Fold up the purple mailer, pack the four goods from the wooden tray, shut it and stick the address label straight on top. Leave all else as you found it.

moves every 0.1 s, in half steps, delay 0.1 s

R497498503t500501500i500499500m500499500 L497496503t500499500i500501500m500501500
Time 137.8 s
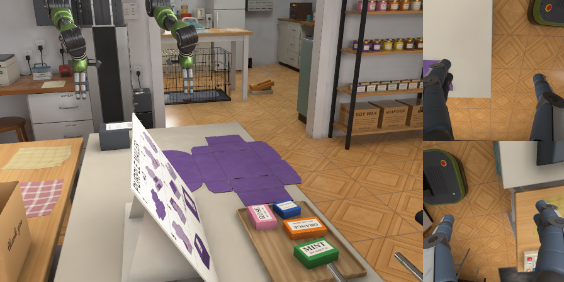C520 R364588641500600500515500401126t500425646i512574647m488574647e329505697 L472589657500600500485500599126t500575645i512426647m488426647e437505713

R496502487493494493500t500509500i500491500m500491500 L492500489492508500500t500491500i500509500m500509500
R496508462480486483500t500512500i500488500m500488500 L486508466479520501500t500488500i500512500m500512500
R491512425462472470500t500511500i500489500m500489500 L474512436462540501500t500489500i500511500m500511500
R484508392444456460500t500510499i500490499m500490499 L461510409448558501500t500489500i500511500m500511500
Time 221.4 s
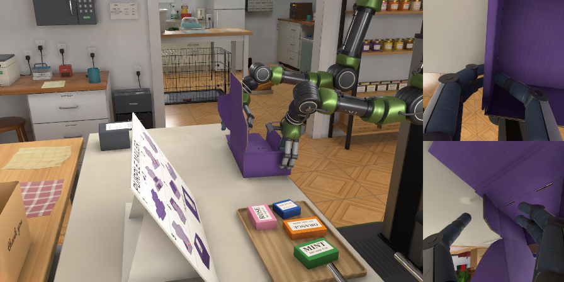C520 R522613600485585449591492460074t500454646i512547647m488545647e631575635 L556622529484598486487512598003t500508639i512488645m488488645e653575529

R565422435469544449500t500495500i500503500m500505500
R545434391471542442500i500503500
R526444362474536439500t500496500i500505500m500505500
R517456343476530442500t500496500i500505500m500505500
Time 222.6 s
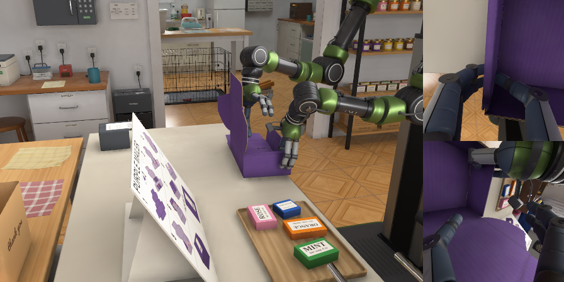C520 R537592540516561422542424450103t500439646i512560647m488560647e609564615 L556622529484598486487512598003t500508639i512488645m488488645e653575529

R518526393510482527500t500501500i500498500m500498500
R515520429508486523500t500506500i500495500m500495500
R509512463t500515500i500488500m500488500
Rt500501500i500499500m500499500
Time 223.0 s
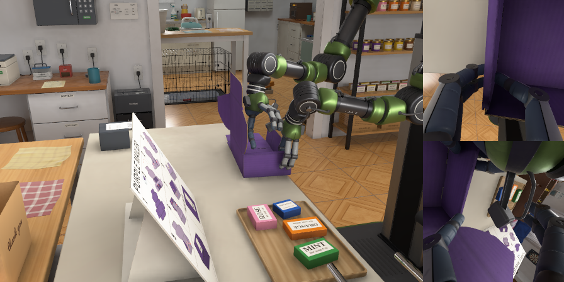C520 R539596522516566426555432451096t500443646i512556647m488556647e608560606 L556622528484598486487512598003t500508639i512488645m488488645e653575529

Rt500494499i500504499m500504499
Rt500490499
hold
Ri500502500m500502500
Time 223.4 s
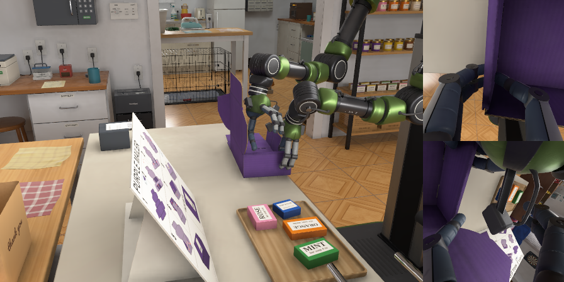C520 R540596520515567427557434451095t500443646i512555647m488555647e608560605 L556622529484598486487512598003t500508639i512488645m488488645e653575529

hold
R501500504
hold
hold
hold
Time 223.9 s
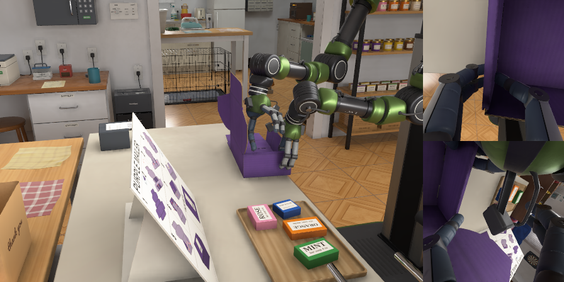C520 R540597520515567427557434451099t500442646i512558647m488557647e609560605 L556622528484598486487512598003t500508639i512488645m488488645e653575529

hold
R501506499
R501514496
R501522496
R500524497
R501528499
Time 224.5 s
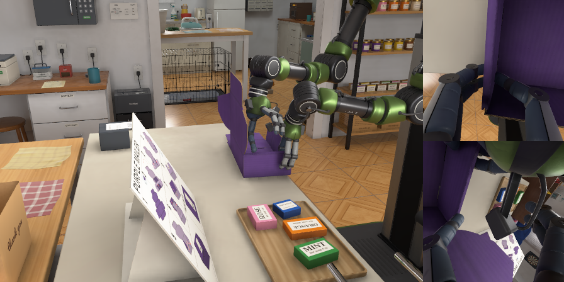C520 R540598520515567427557434451097t500443646i512558647m488557647e609560605 L556622528484598486487512598003t500508639i512488645m488488645e653575529

R503532497t500496500
R504534499t500494499
R503528497
hold
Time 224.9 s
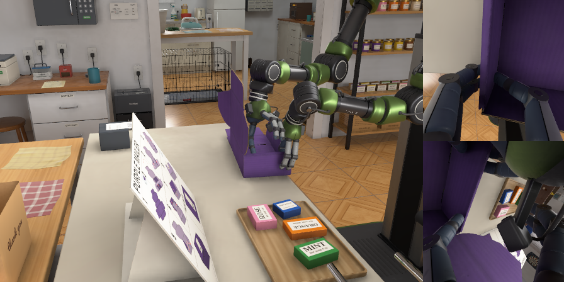C520 R540602520515567428557434451100t500441645i512558647m488557647e609560605 L556622528484598486487512598003t500507638i512487645m488488645e653575529

hold
Rt500502501
R501502499
Rt500503501
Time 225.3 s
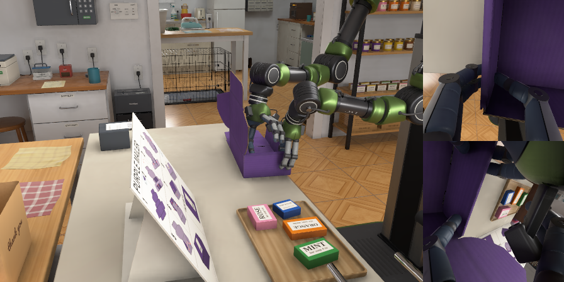C520 R540604520515567427557434451102t500438645i512558647m488557647e609560605 L556622528484598486487512598003t500507638i512487645m488488645e653575529

Rt500503501
Rt500504501
hold
R501498501t500504501
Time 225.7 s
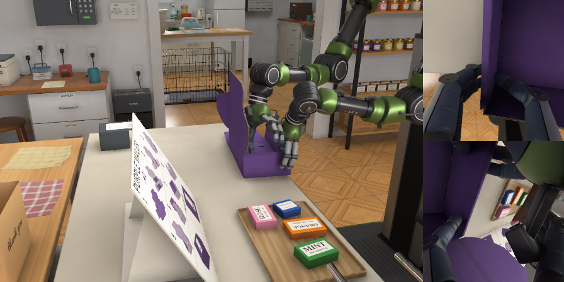C520 R540604520515567427557434451101t500439645i512558647m488557647e609560605 L556622528484598486487512598003t500507638i512487645m488488645e653575529

R501494504t500504501
R501484507
R501468504t500504501
R501460496t500504500
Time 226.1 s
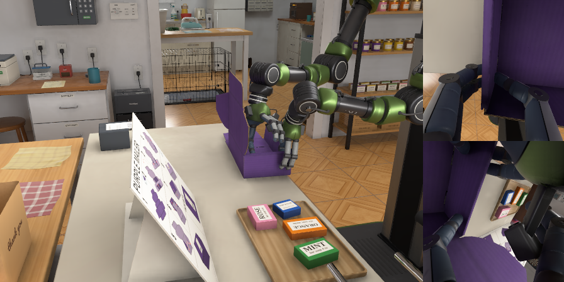C520 R540603520515567427557434451099t500441646i512558647m488557647e609561606 L556622528484598486487512598003t500507639i512487645m488488645e653575529

R501464487
R503476483
Rt500501500
Rt500498500
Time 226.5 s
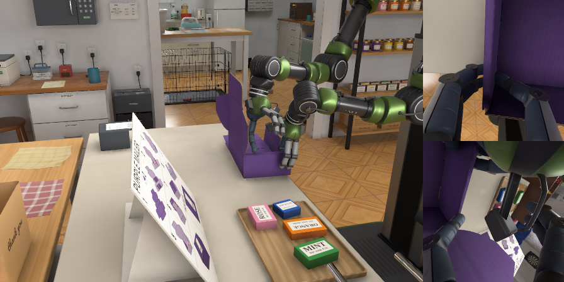C520 R540598519515567427557434451096t500444646i512558647m488557647e609560605 L556622529484598486487512598003t500508639i512487645m488488645e653575529

Rt500497500
hold
hold
R500506500
R500514500
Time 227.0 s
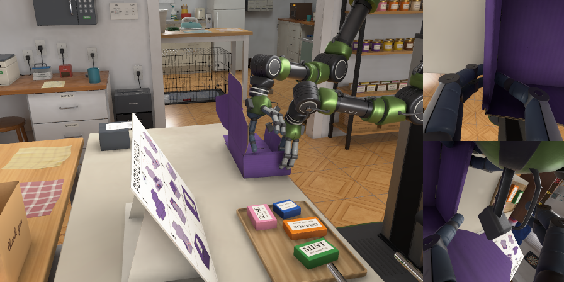C520 R540597518515567427557434451099t500442646i512558647m488557647e608560604 L556622528484598486487512598003t500508639i512487645m488488645e653575529

R501518501
R501520501
R503518503t500497499
Rt500495499
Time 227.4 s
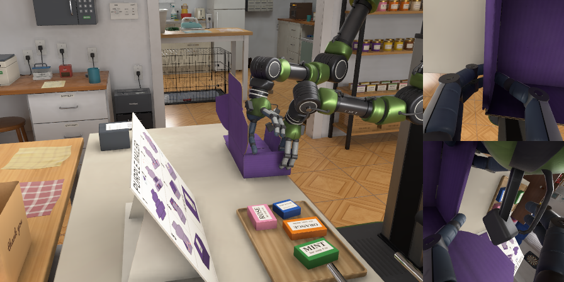C520 R540599518515566427558434452094t500446646i512558647m488557647e608560604 L556622529483598486487512598003t500508639i512487645m488488645e653575529

Rt500493499
Rt500491499
Rt500490499
Rt500489498
R503516503t500488498
R503522503t500487498
R503528503t500486498
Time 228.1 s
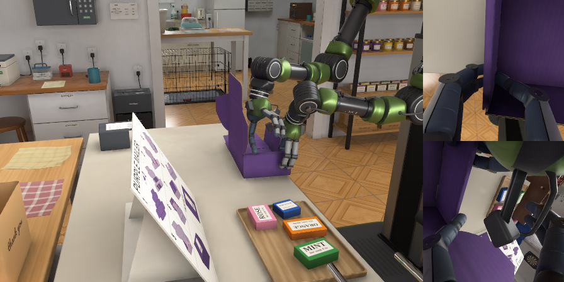C520 R540599518514567427558435451094t500447646i512558647m488557647e609560604 L556622528483598486487512598003t500508639i512487645m488488645e653575529

R503534503t500485497
R503536503t500483497
Rt500481496
Rt500479496
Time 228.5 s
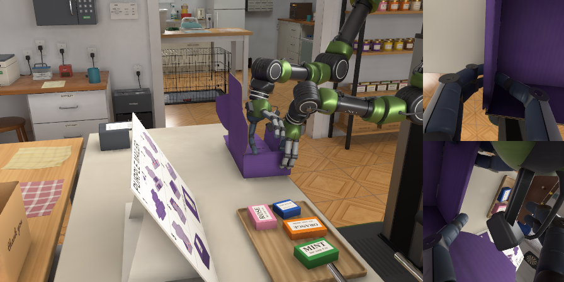C520 R539600518513567427559436451091t500450646i512558647m488557647e609560604 L556622528483598486487512598003t500508639i512487645m488488645e653574529

Rt500477496
Rt500475495
Rt500473494
Rt500472494
Rt500470493
Rt500469493
Rt500468492 Lt500491497i500515494m500515494
Rt500467491 Lt500494499i500512496m500511496
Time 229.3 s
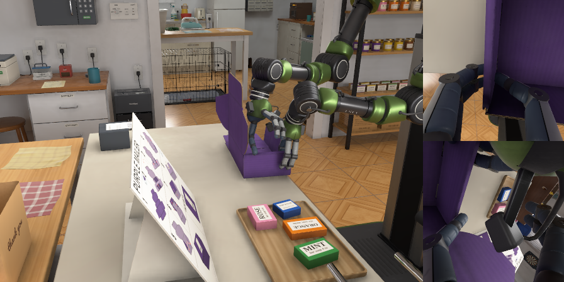C520 R540600517513567427559436451092t500448646i512558647m488557647e609560604 L556622528483598486487512598003t500508639i512487645m488488645e653575529

Rt500467490 Lt500497500i500510496m500509497
Rt500467490 Lt500498500i500508497m500507497
Rt500466490 Lt500499500i500507498m500506498
Rt500466489 Li500505499m500505499
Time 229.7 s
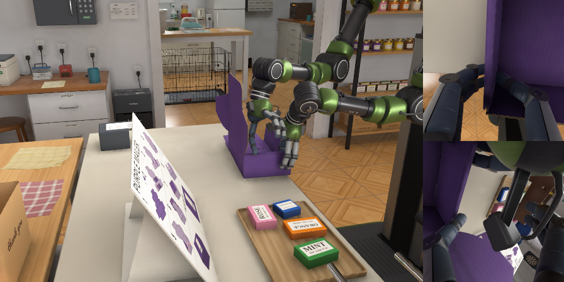C520 R540599517513567427559436451094t500446646i512558647m488557647e609560604 L557622528483598486487512598005t500510641i512488645m488489645e653575529

Rt500466489 Lm500504499
Rt500466488 Lt500496499
Rt500465488
R500526511
R500516511t500465488
R499510513
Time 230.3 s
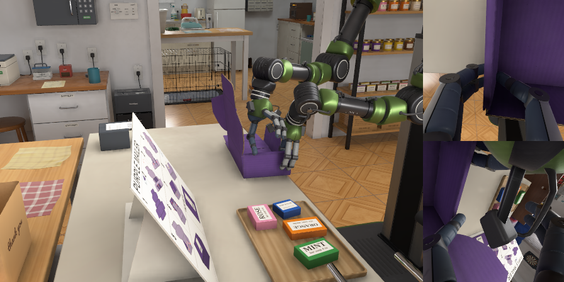C520 R540599517513567427559436451096t500444646i512558647m488557647e609560604 L557623528483598487487511598006t500511641i512487645m488488645e653575529

R496510518 Lm500504499
R498510516 Li500503500m500505499
R501504510t500508503 Li500499501m500510497
R506514509t500516506
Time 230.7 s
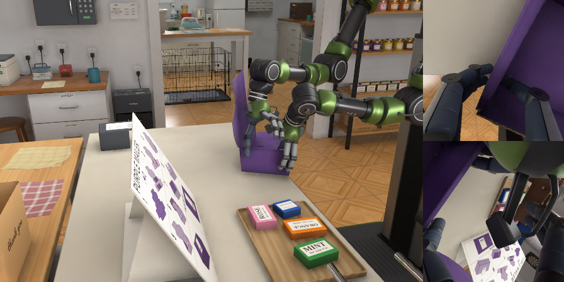C520 R539601519515567427557434451126t500414636i512558647m488557647e609560605 L556624529484598487488511599006t500511641i512491645m488485646e653575529

R506522509t500521507
R503520506t500519505 Li500504498m500509497
R500514506t500515504
Rt500511503
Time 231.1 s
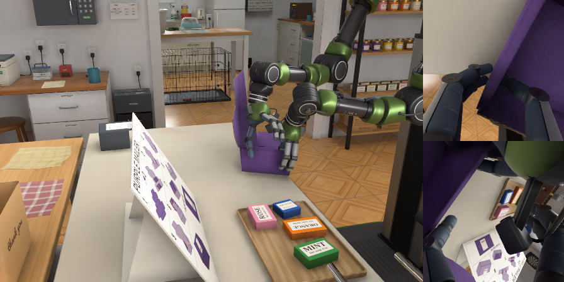C520 R540603520515567427557434451106t500434643i512558647m488557647e609561605 L556624529484598487488511599007t500512642i512491645m488485647e653575529

R501504501t500508502 Li500502499
hold
Rt500502500
Li500501500
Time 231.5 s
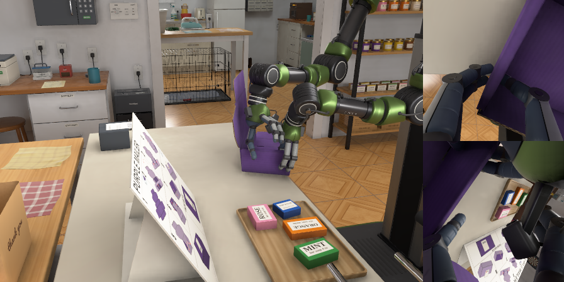C520 R540604520515567427557434451094t500446646i512558647m488557647e609561606 L556624529484598487488511599006t500512642i512492645m488485647e653575529

Rt500498500
R501496501t500497500
R501482499t500496499
R501468499t500499499
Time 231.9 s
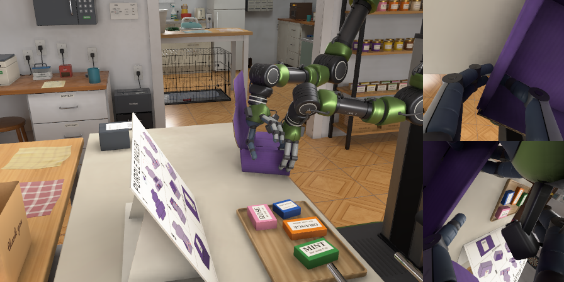C520 R540604520515567427557434451096t500445646i512558647m488557647e609561606 L556624529484598487488511599006t500512642i512491645m488486646e653575529

R503456503t500506500i500494501m500494501 Lt500494498m500509497
R496454518497512494500t500501500i500499500m500499500
R478464555485548479500t500505500i500492500m500495500
R463482585469586463500t500509500i500492500m500491500
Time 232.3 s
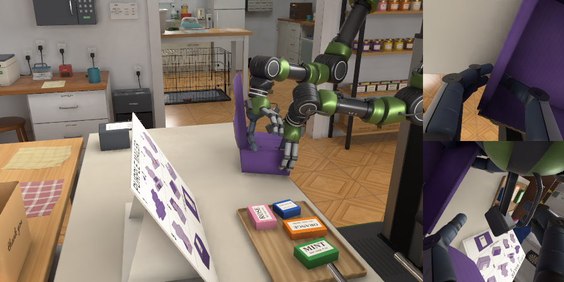C520 R539597521513566426554432450091t500447646i512555647m488555647e609561606 L556624529484598487487511599006t500511642i512491645m488486646e653575529

R463508596456610453500t500511500i500489500m500489500
R473528583454608456500t500504500i500490500m500489500
R484550549466576469500t500504500i500496500m500496500
R491560517t500503500i500496500m500495500
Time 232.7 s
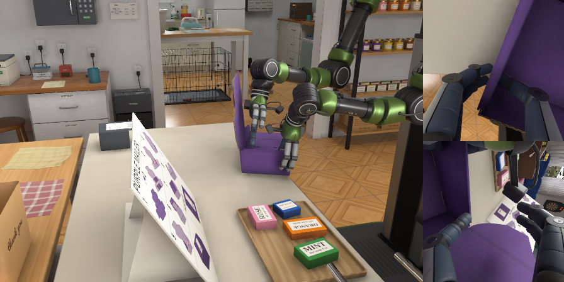C520 R533598535480548414506413450072t500455646i512544647m488544647e616568617 L556624529484598487487511599006t500511642i512491645m488486646e653575529

R493546493493512493500t500507499i500496499
R494526483497500497500t500501500i500499500m500499500
R497508483499496499500t500505499i500496499m500496499 Li500501500m500509497
R497502486501494499500t500501500i500499500m500499500
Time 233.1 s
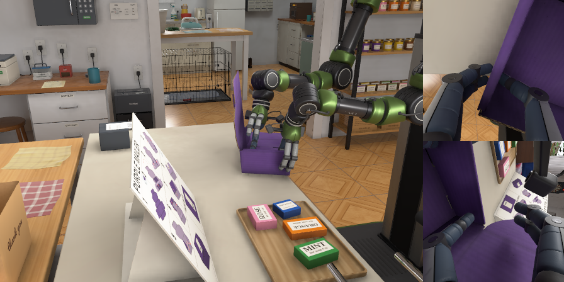C520 R531605534475544414496411455065t500459645i512541647m488541647e619570619 L556624529484598487487511599006t500511642i512491645m488486646e653575529

R496500482500488497500t500503500i500498500m500498500
R493502476500482494500
R493504470500476492500t500504500i500497500m500497500
R493502467499474490500t500509499i500493499m500493499
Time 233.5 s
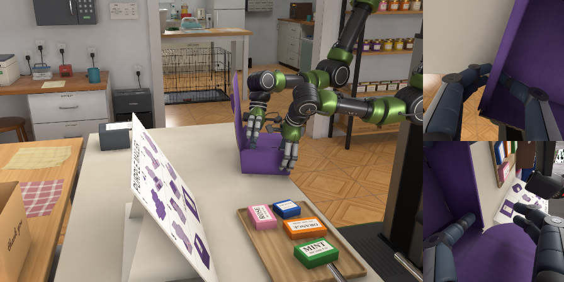C520 R530606531482545413498411455060t500462645i512539646m488539647e615567617 L557624529484598487487511599006t500511642i512490646m488486646e653575529

R495502469499474490500t500515497i500488498m500488498
R499504479501478496500t500499500i500499500m500499500
R500516503501482510500t500494501i500502501 Li500505499m500506498
R503530525503486523500t500489502m500505501
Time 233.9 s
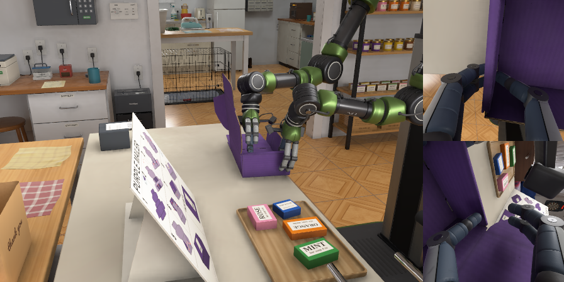C520 R530607526496545411500411455045t500470644i512532646m488532646e607562612 L556624528484598487487511599005t500510641i512488646m488489646e653575529

R501540535501492521500t500495501
R500538531t500499500
hold
R499514510
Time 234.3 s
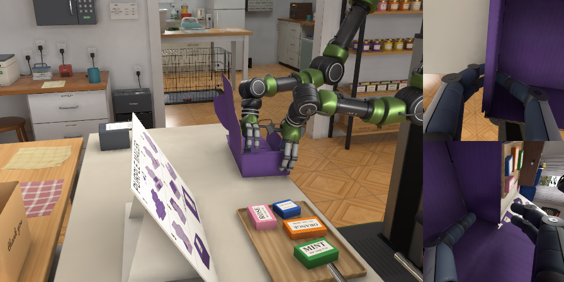C520 R530613531496545411511412454055t500463645i512535647m488536646e609564615 L557624528484598487487511598005t500510641i512488647m488488646e653575529

hold
hold
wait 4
R503496500
hold
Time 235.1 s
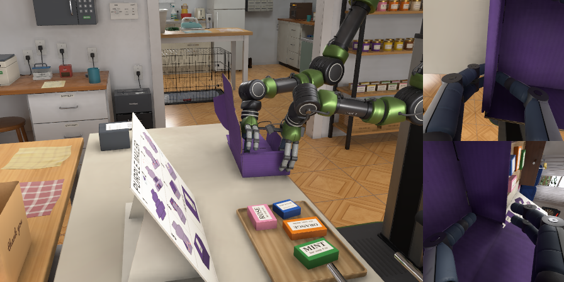C520 R529614531495546411512412454055t500463645i512535647m488536646e609564615 L557624528484598487487511598005t500510641i512488647m488488646e653575529

hold
hold
R501506501
R501514501
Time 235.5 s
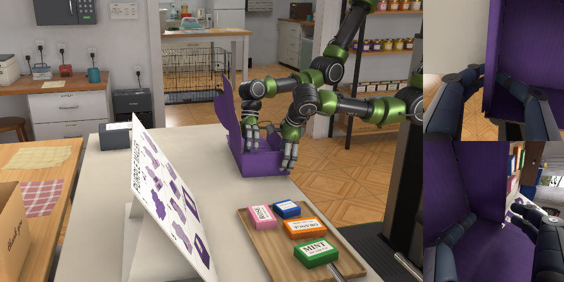C520 R529614531495546411512412454055t500463645i512535647m488536646e609564615 L557624528484598487487511598005t500510641i512488647m488488646e653575529

R501520501
R501520504
R501516504
Lt500495498i500506498m500505499
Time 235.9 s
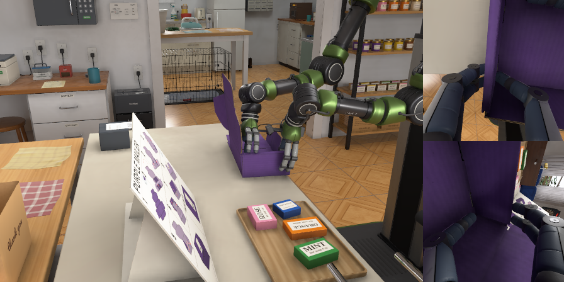C520 R529617532495545411512412455057t500463645i512539647m488536647e609564615 L557624528484598487487511598005t500510641i512488647m488488646e653575529

hold
Ri500495500m500498500
Ri500493500
hold
Rt500503500i500497500
R503508503t500512498i500491499m500491499
R501512504t500519496i500485498m500485498
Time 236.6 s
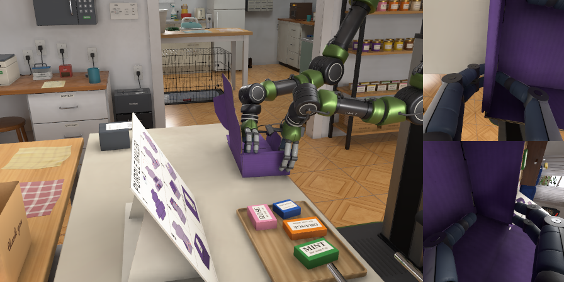C520 R529617532495545411512412455056t500466645i512541647m488537647e609564615 L557624528484598487487511598005t500510641i512488647m488488646e653575529

R503514506t500526491i500477495m500478495
R503516506t500518494i500478496m500480496
R503516506t500515495i500473495m500477495
Rt500504500i500476496m500479496
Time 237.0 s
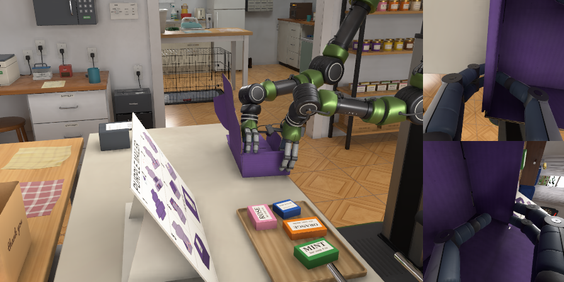C520 R529617532495544410512411456029t500489638i512538646m488533646e609564615 L557624528484598486487511598005t500510642i512489647m488489646e653575529

Rt500479508i500489501m500496501
Rt500477508i500489501m500496501
Ri500486500
Ri500481498m500492499
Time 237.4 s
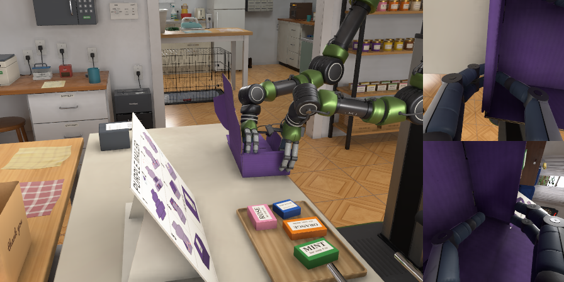C520 R529618532495544410512411456047t500474645i512542648m488535648e608564615 L557624528484598486487512598005t500510642i512488647m488488646e653575529

Ri500478498m500489499
Ri500475497m500488498
Ri500473496m500487498
Ri500472495m500486498
Ri500470494m500486498
Ri500469493m500485497
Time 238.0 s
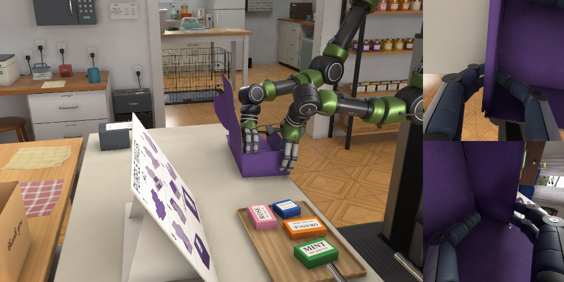C520 R529617532495543410512411456049t500470645i512539648m488533648e608564615 L557624528484598486487512598005t500510642i512489647m488489646e653575529

Ri500468493m500485497
Ri500467492m500485497 Lt500496499m500503499
Ri500466492m500485497 Lt500497500i500505498m500502500
Ri500465491m500485496 Lt500498500
Ri500465490m500484496 L503506500t500498500i500504498m500501500
Ri500464490 Lt500499500
